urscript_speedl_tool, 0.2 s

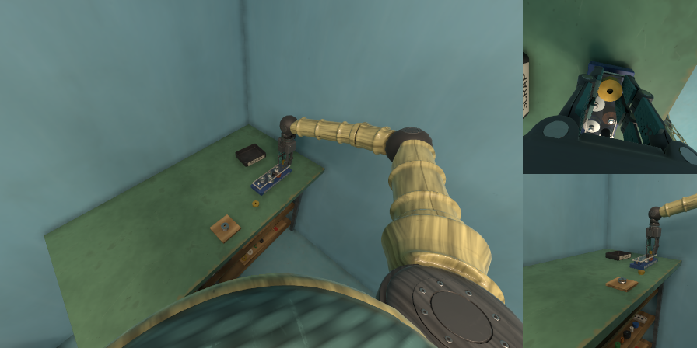R 127 771 816, 0 100 0, 64 0 -77, 29. Base. Camera 845, 0 73 68, 100 0 0

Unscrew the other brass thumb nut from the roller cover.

speedl(in_tool([-0.001, 0.001, -0.001, -0.01, 0.01, -1.96]), a=5)
rq_move(210)
set_base([0.000, 0.000, 0.00])
